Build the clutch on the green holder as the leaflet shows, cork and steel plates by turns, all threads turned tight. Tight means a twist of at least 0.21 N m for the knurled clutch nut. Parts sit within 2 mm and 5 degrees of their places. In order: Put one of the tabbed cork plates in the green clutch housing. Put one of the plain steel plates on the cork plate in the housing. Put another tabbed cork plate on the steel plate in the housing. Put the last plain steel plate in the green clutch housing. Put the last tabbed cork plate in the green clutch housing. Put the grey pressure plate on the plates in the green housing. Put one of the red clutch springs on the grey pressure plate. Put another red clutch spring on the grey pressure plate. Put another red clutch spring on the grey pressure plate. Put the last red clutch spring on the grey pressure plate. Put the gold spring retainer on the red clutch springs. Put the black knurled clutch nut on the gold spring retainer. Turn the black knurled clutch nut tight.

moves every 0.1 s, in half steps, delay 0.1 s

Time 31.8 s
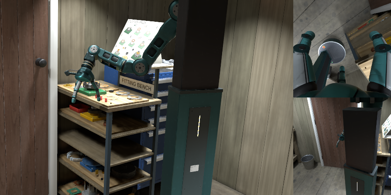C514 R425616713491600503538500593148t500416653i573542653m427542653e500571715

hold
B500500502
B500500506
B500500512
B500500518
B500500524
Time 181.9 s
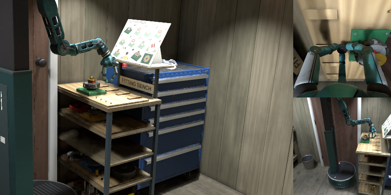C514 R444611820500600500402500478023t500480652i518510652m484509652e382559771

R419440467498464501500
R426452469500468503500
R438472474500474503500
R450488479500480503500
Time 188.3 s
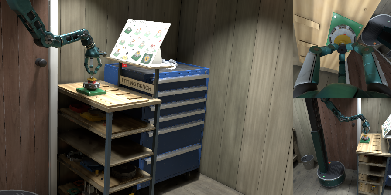C514 R423599812500600500415500448023t500480652i518510652m484509652e364547753

R497510497i475483483m524487485
R497516497i475483483m524487485
R499520498i475483483m524487485
R500518500t501521489i475483484m524487486
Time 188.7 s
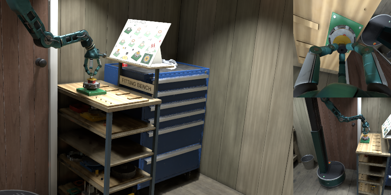C514 R422601811500600500415500447023t500480652i518510652m484509652e363547752

R500510500t501521489i475483484m524487486
Rt501521489i476483484m524487485
R500500500t501521489i476483484m525487485
Rt501521489i476483484m525487485
Rt501521489i476483484m525487485
Rt501521489i476483484m525487485
R500500500500518500500t501521489i476483484m525487485
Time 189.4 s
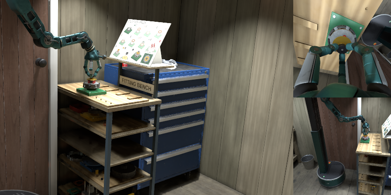C514 R422603811500600500415500448023t500480652i518510652m483510652e363547752

R500500500500548500500t501521489i476483484m525487485
R500500500498578501500t501521489i476483484m525487485
R500500500498598501500t501521489i476483484m525487485
R500502500500608500500t501521489i476483484m525487485
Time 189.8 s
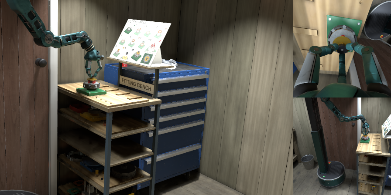C514 R422603811500600500403500475023t500480652i518510652m483510652e364545755

R500500500499612498500t501521489i476483484m525487485
R500500500499602498500t501521489i476483484m525487485
R501500502500586500500t501521489i476483484m525487485
R500500500500558500500t501521489i476483484m525487485
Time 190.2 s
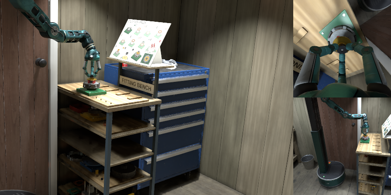C514 R422604811500600500413500549023t500480652i518510652m483510652e369534767

R500500500500528500500t501521489i476483484m525487485
Rt501521489i476483484m525487485
Rt501521489i476483484m525487485
Rt501521489i476483484m525487485
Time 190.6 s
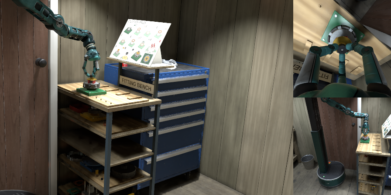C514 R422604811500600500429500570023t500480652i518510652m484509652e373524773

R500502500501496502500t500511495i487491493m513493493
R500504500501488502500t500501500i499500500m501500500
R499504498504474505500t500499500i501500500m499500500
R500504497505454509500t500499500i501500500m499501500
